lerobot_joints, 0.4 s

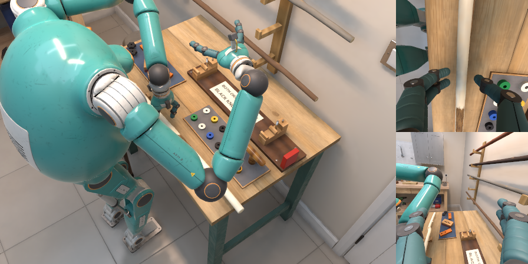R joints 18 50 25 124 119 -65 48, 385 -217 1167, 35 93 -7, 93 -34 14, 126, tips 0 -75 146, 12 74 147, -12 74 147. L joints 106 6 -104 104 -97 59 115, 241 -107 796, 3 1 -100, 99 -12 2, 44, tips 0 31 146, 12 -30 147, -12 -30 147. Torso joints 476. Base. Camera -255 -813 1849, 41 44 -80, 72 -69 0
{"right_j1.pos": 18.1, "right_j2.pos": 49.9, "right_j3.pos": 25.1, "right_j4.pos": 123.9, "right_j5.pos": 119.3, "right_j6.pos": -65.5, "right_j7.pos": 48.0, "right_grip.pos": 100, "right_thumb_x.pos": 0.0, "right_thumb_y.pos": -74.9, "right_thumb_z.pos": 145.6, "right_index_x.pos": 11.5, "right_index_y.pos": 73.6, "right_index_z.pos": 146.7, "right_middle_x.pos": -11.5, "right_middle_y.pos": 73.6, "right_middle_z.pos": 146.7, "left_j1.pos": 106.3, "left_j2.pos": 5.6, "left_j3.pos": -104.5, "left_j4.pos": 103.9, "left_j5.pos": -97.4, "left_j6.pos": 59.3, "left_j7.pos": 114.8, "left_grip.pos": 35, "left_thumb_x.pos": 0.0, "left_thumb_y.pos": 31.3, "left_thumb_z.pos": 145.7, "left_index_x.pos": 11.5, "left_index_y.pos": -29.9, "left_index_z.pos": 146.8, "left_middle_x.pos": -11.5, "left_middle_y.pos": -29.9, "left_middle_z.pos": 146.8, "t1.pos": 476.0, "forward.pos": 0.0, "left.pos": 0.0, "turn_left.pos": 0.0}

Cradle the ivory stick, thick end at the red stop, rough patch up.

{"right_j1.pos": 18.1, "right_j2.pos": 49.9, "right_j3.pos": 25.0, "right_j4.pos": 123.9, "right_j5.pos": 119.3, "right_j6.pos": -65.5, "right_j7.pos": 47.9, "right_grip.pos": 100, "right_thumb_x.pos": 0.0, "right_thumb_y.pos": -74.9, "right_thumb_z.pos": 145.6, "right_index_x.pos": 11.5, "right_index_y.pos": 73.6, "right_index_z.pos": 146.8, "right_middle_x.pos": -11.5, "right_middle_y.pos": 73.6, "right_middle_z.pos": 146.8, "left_j1.pos": 104.0, "left_j2.pos": 3.6, "left_j3.pos": -106.9, "left_j4.pos": 101.6, "left_j5.pos": -100.4, "left_j6.pos": 58.2, "left_j7.pos": 115.8, "left_grip.pos": 35, "left_thumb_x.pos": 0.0, "left_thumb_y.pos": 30.6, "left_thumb_z.pos": 146.0, "left_index_x.pos": 11.5, "left_index_y.pos": -30.2, "left_index_z.pos": 146.9, "left_middle_x.pos": -11.5, "left_middle_y.pos": -30.2, "left_middle_z.pos": 146.9, "t1.pos": 476.1, "forward.pos": 0.0, "left.pos": 0.0, "turn_left.pos": 0.0}
